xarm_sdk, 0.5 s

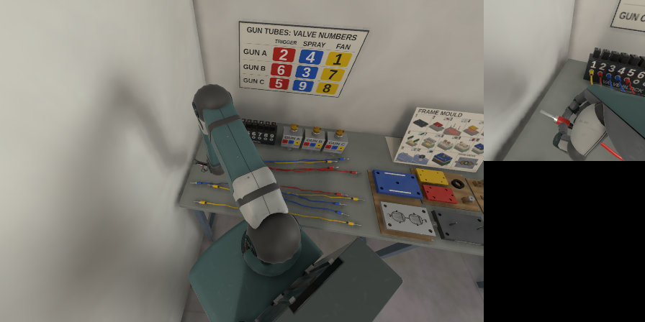R 578 -61 70, 33 42 -85, 64 -76 -13, 1, tips 17 35 106, 18 58 108, 7 44 63. Base. Head -37 55. Camera -2 131 953, 46 -34 -82, -60 -80 0
arm.set_servo_cartesian([578.3, -61.3, 69.6, -171.3, -31.1, 35.5])
arm.set_gripper_position(8)
arm.move_thumb(17.2, 35.3, 106.0)
arm.move_index(18.3, 57.7, 108.0)
arm.move_middle(6.5, 44.5, 63.2)
base.move(0.0, 0.0, 0.0)
head.move(-36.5, 55.0)

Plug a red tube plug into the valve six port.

arm.set_servo_cartesian([563.5, -148.5, 76.6, -156.1, -32.2, 3.0])
arm.set_gripper_position(1)
arm.move_thumb(18.8, 48.7, 99.5)
arm.move_index(21.3, 43.7, 99.6)
arm.move_middle(6.6, 44.6, 63.2)
base.move(0.1, 0.0, 0.0)
